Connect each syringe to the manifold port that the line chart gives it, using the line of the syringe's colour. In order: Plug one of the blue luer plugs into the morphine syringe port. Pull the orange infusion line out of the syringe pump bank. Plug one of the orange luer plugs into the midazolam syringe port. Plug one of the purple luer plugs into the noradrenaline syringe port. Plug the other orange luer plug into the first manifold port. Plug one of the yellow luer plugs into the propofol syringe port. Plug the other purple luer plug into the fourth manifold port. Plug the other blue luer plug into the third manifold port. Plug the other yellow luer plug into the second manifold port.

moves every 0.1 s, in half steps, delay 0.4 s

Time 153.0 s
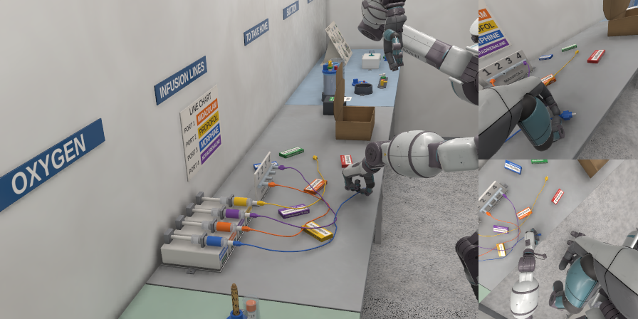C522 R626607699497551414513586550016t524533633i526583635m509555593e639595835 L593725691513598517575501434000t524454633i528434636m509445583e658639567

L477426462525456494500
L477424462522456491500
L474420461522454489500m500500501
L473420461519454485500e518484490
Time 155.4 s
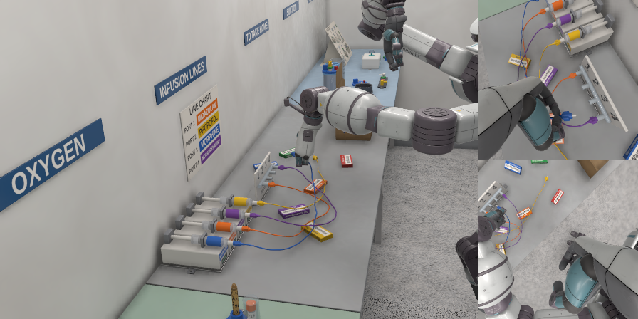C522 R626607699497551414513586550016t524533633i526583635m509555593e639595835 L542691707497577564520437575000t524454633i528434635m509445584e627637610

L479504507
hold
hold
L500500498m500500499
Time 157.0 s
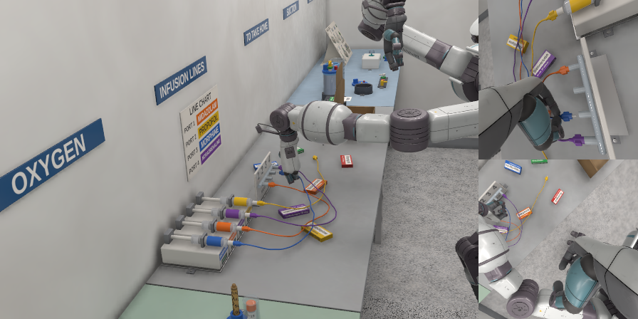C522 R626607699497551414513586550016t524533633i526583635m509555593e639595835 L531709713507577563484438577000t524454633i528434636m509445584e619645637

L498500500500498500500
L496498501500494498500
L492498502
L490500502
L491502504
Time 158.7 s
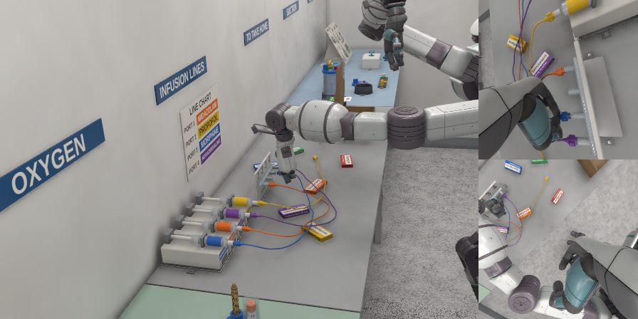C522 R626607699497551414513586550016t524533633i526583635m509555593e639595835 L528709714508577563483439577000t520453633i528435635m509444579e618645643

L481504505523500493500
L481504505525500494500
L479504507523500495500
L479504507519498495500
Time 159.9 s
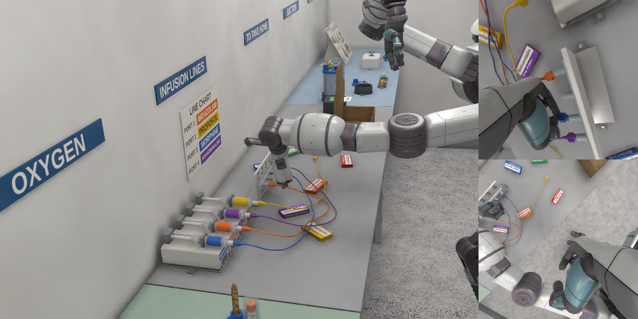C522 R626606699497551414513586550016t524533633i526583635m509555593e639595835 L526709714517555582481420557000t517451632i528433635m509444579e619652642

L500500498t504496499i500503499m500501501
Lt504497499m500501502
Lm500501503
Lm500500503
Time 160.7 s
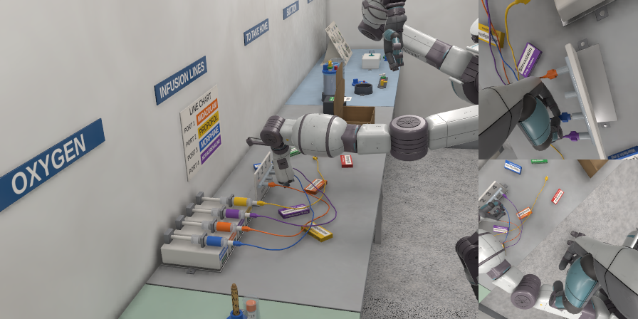C522 R626607699497551414513586550016t524533633i526583635m509555593e639595835 L528709714517555582481420557000t521454634i528436635m509445581e619652639

L495500503497494505500
L490500509492488510500
L486500511487486515500t505496498
L483502514481488517500t506496498i501504498m500500499
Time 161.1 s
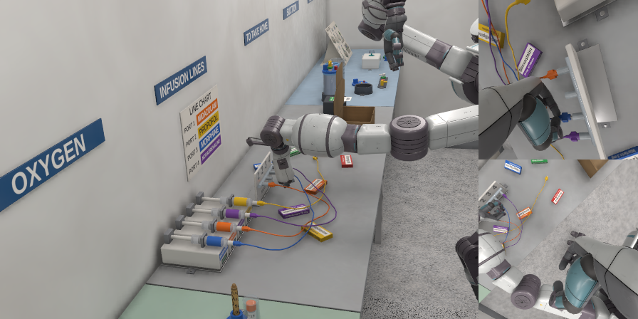C522 R626607699497551414513586550016t524533633i526583635m509555593e639595835 L528709713517555582481420557000t521454634i528436635m509445583e619652639

L480502513478492513500t507496498m500500498
L480498511478496509500t507496499i501506497m500500497
L480496511485498506500t508496499
L485500508i501507496m500499498
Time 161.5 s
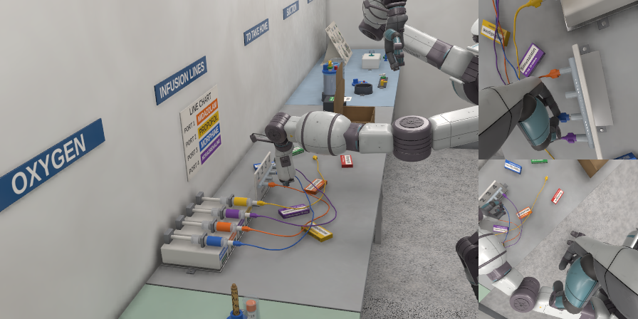C522 R627606699497551414513586550016t524533633i526583635m509555593e639595835 L527709714506561579483423562000t518453633i528434636m509445583e620652635

hold
hold
L493502504
L499502502
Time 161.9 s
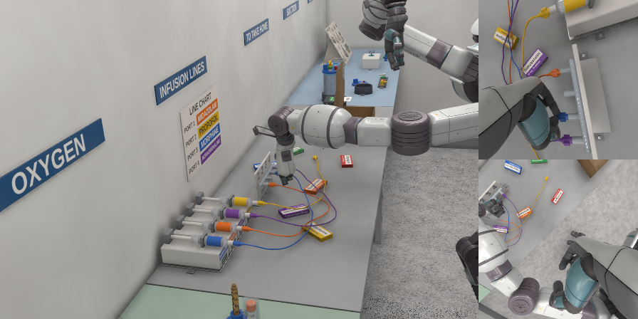C522 R627606699497551414513586550016t524533633i526583635m509555593e639595835 L525709715500571570486430570000t517452633i527433636m509445580e619648637

L504502499
L506500499
L506500499
L506500501
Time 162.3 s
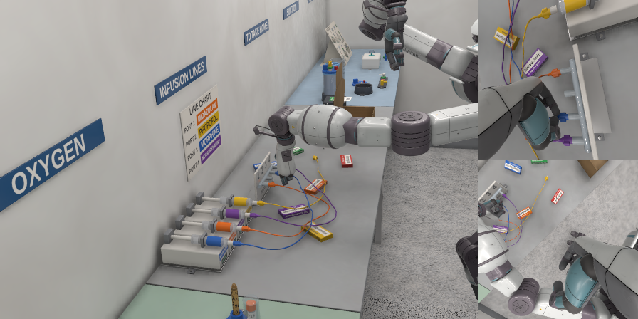C522 R626606699497551414513586550016t524533633i526583635m509555593e639595835 L525709715499571570486431570000t518452633i528434636m509444579e619648636

hold
hold
hold
L502500500t503494497i501504498
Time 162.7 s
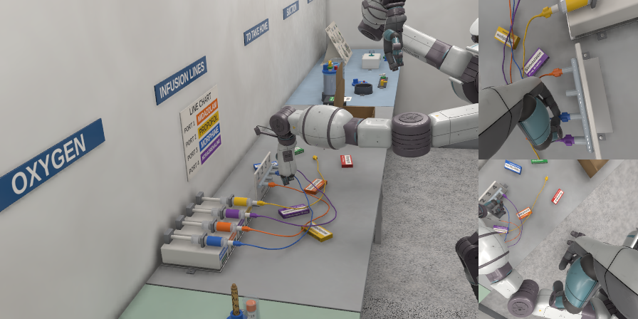C522 R626607699497551414513586550016t524533633i526583635m509555593e639595835 L526710715500571570486430570000t521454634i528435635m509444579e620648634

Lt503499498i500498499m500502505
Lt502504499i499491500m500502510
Lt502506499i498488500m499499509
Lt501507500i498489501m499499508
Lt500504500i499495500m500500503
Lt500501500i500499500m500500502
Lm500501502
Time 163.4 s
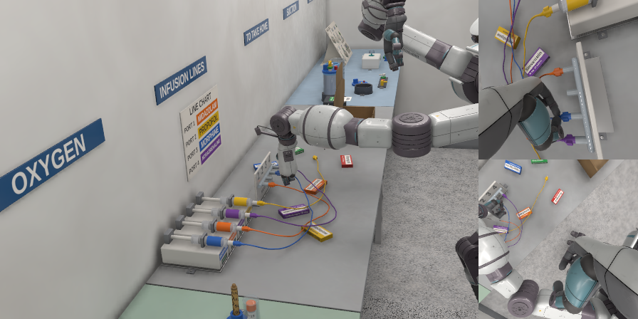C522 R626607699497551414513586550016t524533633i526583635m509555593e639595835 L527710715500571570486431571000t523455633i528433634m509446584e620648634

hold
L500500500
L503496493
L507488484
L513474475499502502500e506480466
L522464470497504505500e510472453
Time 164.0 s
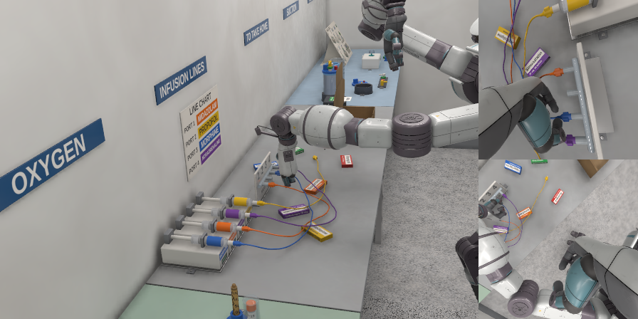C522 R626607699497551414513586550016t524533633i526583635m509555593e639595835 L527710714500571570486431570006t524460633i526423635m508446592e620648634

L531466491495512513500
L541484534494522526500
L542496568494528534500
L543504580494530536500
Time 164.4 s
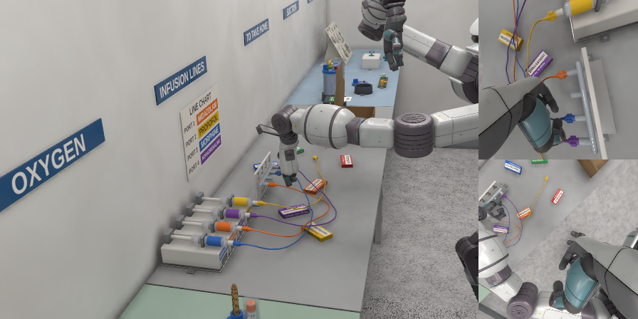C522 R626607699497551414513586550016t524533633i526583635m509555593e639595835 L528708712500571570486431571006t524460633i526423635m508446593e621646629

L541506581494530538500e501492496
L541506579496530538500e500490500
L540504577498532535500e499496502
L540508577496534534500e496502511
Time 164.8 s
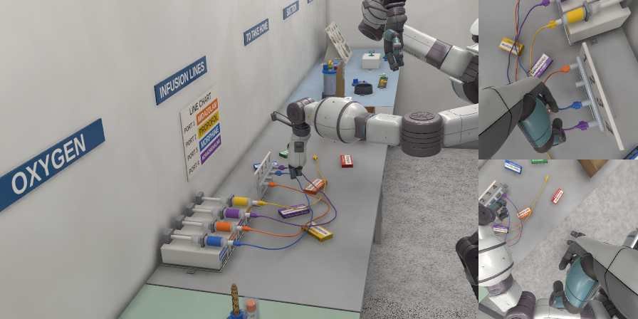C522 R626607699497551414513586550016t524533633i526583635m509555593e639595835 L536703716496574567509434574005t524460633i526423635m508446593e623643621

L538506577495534532500e495500515
L539504579495536532500e494498520
L540508577491536531500e491498531
L538506575488536529500e491494533
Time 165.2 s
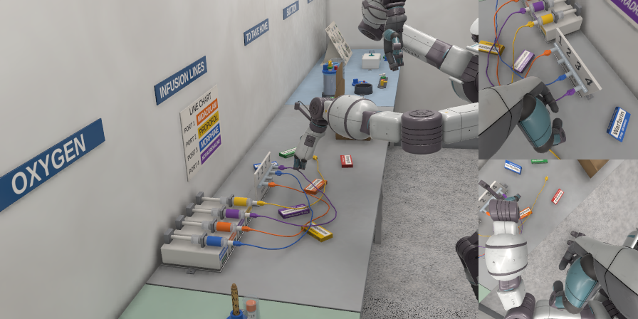C522 R626607699497551414513586550016t524533633i526583635m509555593e639595835 L544704732491575565540443572005t524460633i526423635m508446593e623641621

L536506576487538525500e488490546
L534504574483538523500e489484550
L533506570478538520500e489478558
L530506569475536516500e489470568
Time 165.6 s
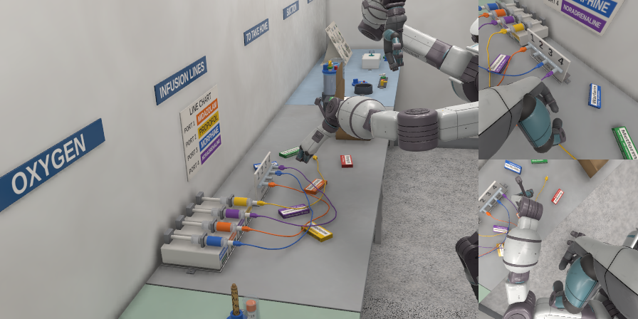C522 R626607699497551414513586550016t524533633i526583635m509555593e639595835 L552706749491576564570460559005t524460633i526423635m508446593e621641626

L529516561470534513500
L522524552465532510500
L515528540467528508500
L510532524470524505500e497510550
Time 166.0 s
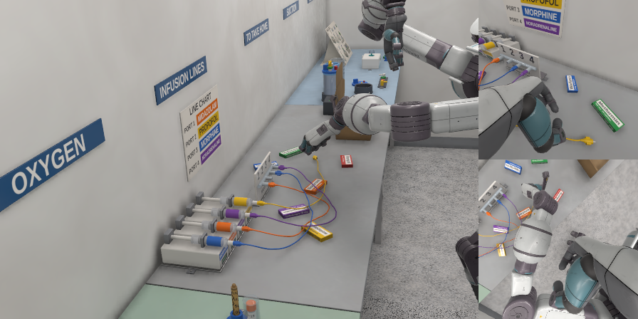C522 R626607699497551414513586550016t524533633i526583635m509555593e639595835 L561707767494584554592484536005t524460633i526423635m508446593e619637637

L505532513476518503500e498540527
L501532506484510502500e499554515
L498524500492504502500e500544502
hold
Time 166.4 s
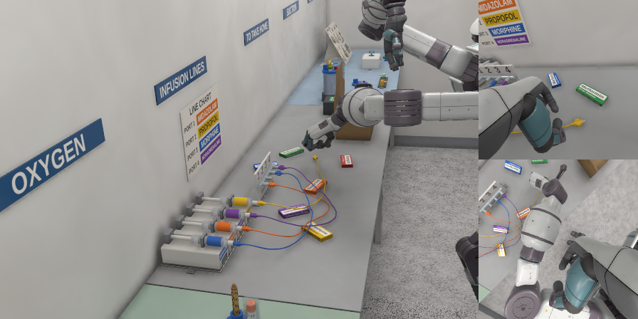C522 R626607699497551414513586550016t524533633i526583635m509555593e639595835 L566712777497593536598496517005t524460633i526423635m508446593e617632653

hold
hold
hold
hold
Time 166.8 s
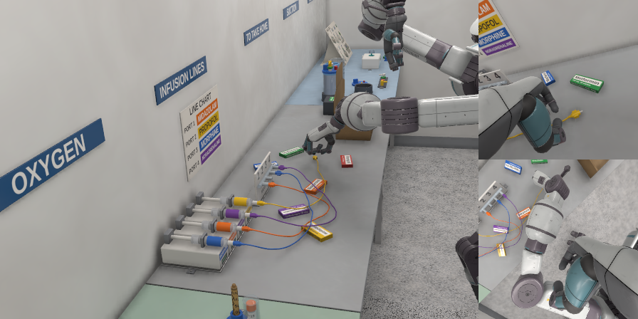C522 R626607699497551414513586550016t524533633i526583635m509555593e639595835 L567719779499598521600500506005t524460633i526423635m508446593e617641658

hold
L500502502
hold
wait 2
L497504505e501514504
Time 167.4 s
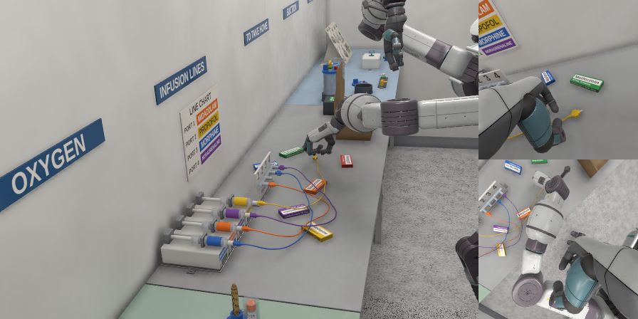C522 R626607699497551414513586550016t524533633i526583635m509555593e639595835 L567719778498598520600500506005t524460633i526423635m508446593e617641657

L493514512e502534508
L490530521e505564513
L489540525502498500500e508586519
L492534518e509572514
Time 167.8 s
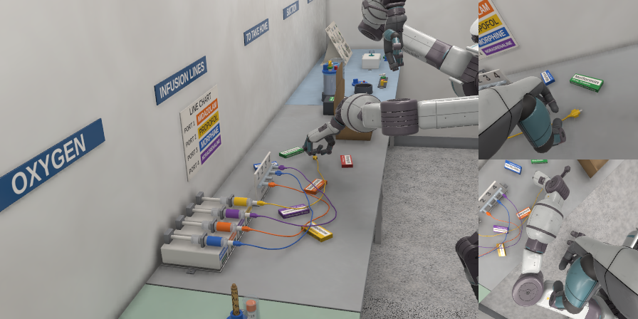C522 R626607699497551414513586550016t524533633i526583635m509555593e639595835 L567720779498598520600500506005t524460633i526423635m508446593e617642658

L497522507e507546504
L498510500e506532499
L500510498e505530497
L500508498e505528497
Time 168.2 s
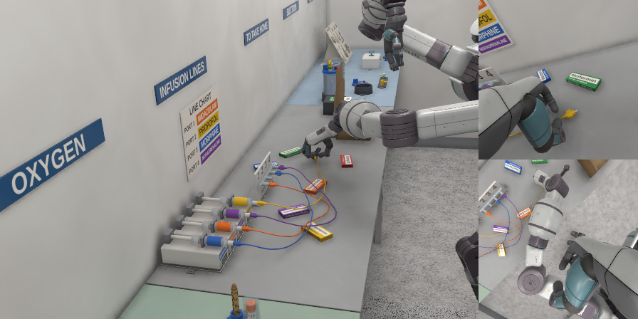C522 R626607699497551414513586550016t524533633i526583635m509555593e639595835 L566724782499598520600500506005t524460633i526423635m508446593e618654661

L500508500e506526499
Le504516499
Lt500500501
hold
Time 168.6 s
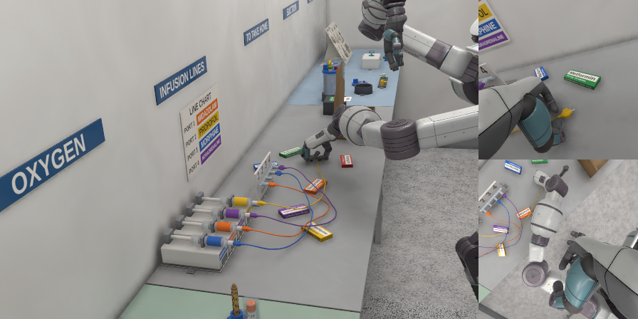C522 R626607699497551414513586550016t524533633i526583635m509555593e639595835 L565729784499598521600500507005t524460633i526423635m508446593e620663661

Li500500501
Lt500500501i500501501
L500504500t500496501i500504501
Li500505500
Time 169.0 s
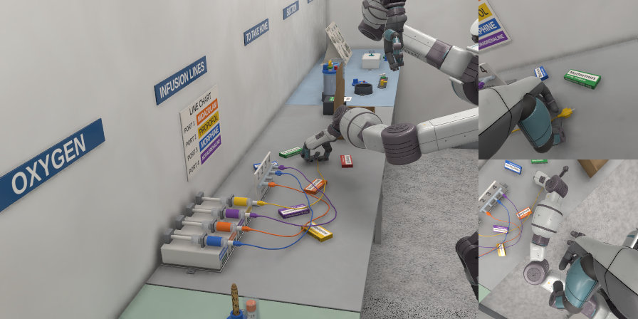C522 R626607699497551414513586550016t524533633i526583635m509555593e639595835 L565729784499598521600500506005t524460632i527423635m508446593e620666661

Lt500496500i501505500
L500504500t500497500i501505500
Li501505500
Lt500497500i500505500
Lt500497500i500505500
Lt500497500i500499500
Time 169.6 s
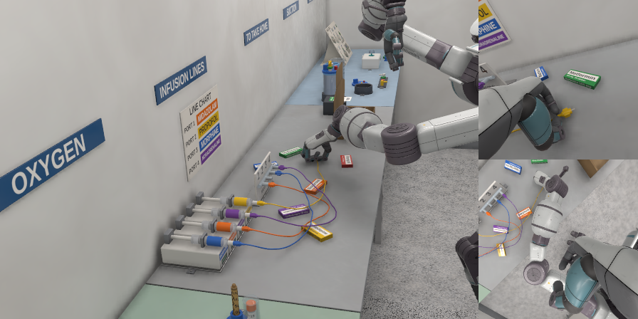C522 R626607699497551414513586550016t524533633i526583635m509555593e639595835 L565729784499598521600500506000t524456633i527428635m508446593e620666661

Lt500499500i500501499
Lt500497499i501504498m500500498
Lt500496498i501507497m500501496
hold
